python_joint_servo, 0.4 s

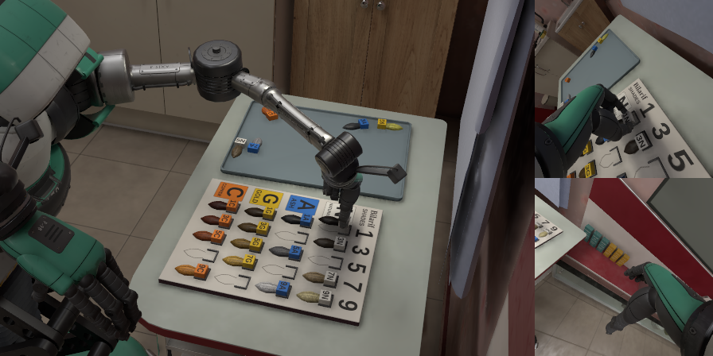R joints 140 82 -72 114 -84 104 -148, 420 -351 328, 0 0 -100, 100 0 0, 96, tips 15 -12 123, 21 106 124, 4 106 125, -13 107 122, -28 104 102. L joints 112 24 -99 64 73 -105 125, 653 211 46, -1 -11 -99, -3 -99 11, 9, tips 15 -30 124, 15 -63 125, 7 -45 63, -10 -42 56, -22 -41 51. Torso joints 137. Base. Camera 752 -830 950, -19 76 -62, 97 26 2
right.servo_j([2.448, 1.440, -1.265, 1.981, -1.469, 1.815, -2.588])
right.gripper.move(0.096)
right.move_thumb(0.015, -0.012, 0.123)
right.move_index(0.021, 0.106, 0.124)
right.move_middle(0.004, 0.106, 0.125)
right.move_ring(-0.013, 0.107, 0.122)
right.move_little(-0.028, 0.104, 0.102)
left.servo_j([1.949, 0.426, -1.720, 1.123, 1.276, -1.841, 2.179])
left.gripper.move(0.009)
left.move_thumb(0.015, -0.030, 0.124)
left.move_index(0.015, -0.063, 0.125)
left.move_middle(0.007, -0.045, 0.063)
left.move_ring(-0.010, -0.042, 0.056)
left.move_little(-0.022, -0.041, 0.051)
torso.move(0.137)
base.move(0.000, 0.000, 0.000)

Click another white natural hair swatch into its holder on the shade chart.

left.servo_j([1.942, 0.424, -1.717, 1.119, 1.277, -1.840, 2.191])
left.gripper.move(0.000)
left.move_thumb(0.017, -0.053, 0.116)
left.move_index(0.019, -0.040, 0.117)
left.move_ring(-0.010, -0.041, 0.057)
left.move_little(-0.021, -0.041, 0.051)
